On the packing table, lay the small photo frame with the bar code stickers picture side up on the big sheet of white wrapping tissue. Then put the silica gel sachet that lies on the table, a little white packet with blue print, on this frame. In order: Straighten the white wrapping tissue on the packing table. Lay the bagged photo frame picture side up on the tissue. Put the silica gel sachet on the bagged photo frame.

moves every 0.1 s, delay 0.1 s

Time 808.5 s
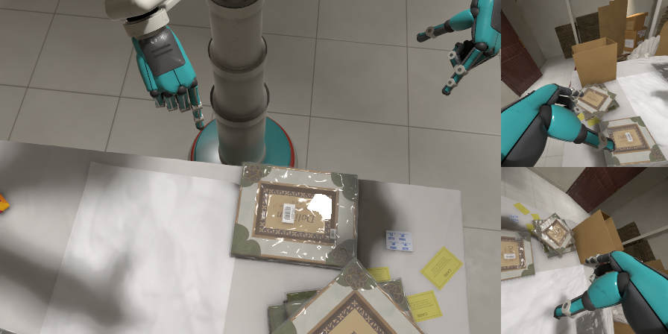C567 R479614316501600499547499412047t510492581i510569582m504529549r493526544l486526540e422584357 L552613327438577485478501598047t510508581i510431582m504471550r493474544l486475540e555596401

R499520502e502524500 L500521503e499521498
R500524502e502526500 L500523503e499522498
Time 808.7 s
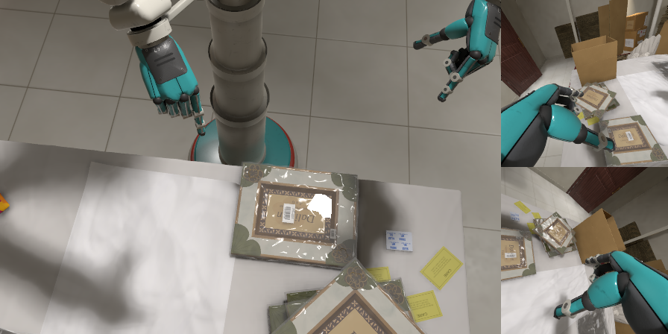C567 R479618316501600499547499412047t510492581i510569582m504529549r493526544l486526540e422589357 L552617327438577485478501598047t510508581i510431582m504471550r493474544l486475540e555600401

R500526502e502526501 L499525502e498522498
R500524502e502525500 L499524502e499521498
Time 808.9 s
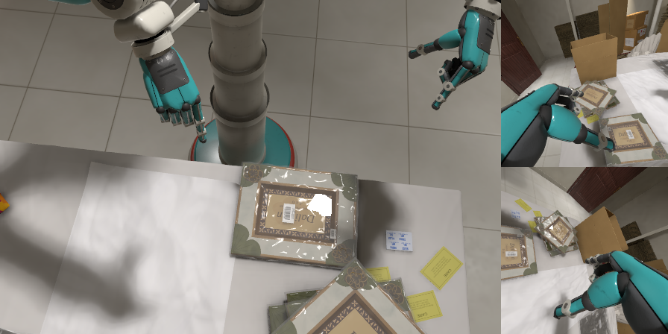C567 R479623316501600499547499412047t510492581i510569582m504529549r493526544l486526540e423594358 L552622328438577485478501598047t510508581i510431582m504471550r493474544l486475540e555605401

R499520502e501523500 L500521502e500520498
R499519502e501522499 L500519502e500520498
